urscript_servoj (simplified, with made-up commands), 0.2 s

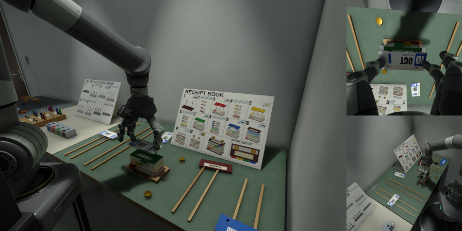R joints 70 -4 17 130 -14 63 -134, 280 -275 140, 2 2 -100, 47 88 2, 94, tips 0 -61 176, 30 94 176, 0 56 178, -30 96 176. Torso joints 624. Base. Camera -286 -436 449, 93 7 -35, 7 -100 -3
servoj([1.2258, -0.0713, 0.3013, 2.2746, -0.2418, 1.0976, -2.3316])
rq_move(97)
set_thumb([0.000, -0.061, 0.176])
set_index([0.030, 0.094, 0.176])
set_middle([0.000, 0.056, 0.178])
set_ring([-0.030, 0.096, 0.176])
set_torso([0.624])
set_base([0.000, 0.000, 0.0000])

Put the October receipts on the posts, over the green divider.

servoj([1.2236, -0.0724, 0.3036, 2.2791, -0.2454, 1.0868, -2.3199])
rq_move(123)
set_thumb([0.000, -0.046, 0.176])
set_middle([0.000, 0.035, 0.176])
set_ring([-0.030, 0.095, 0.176])
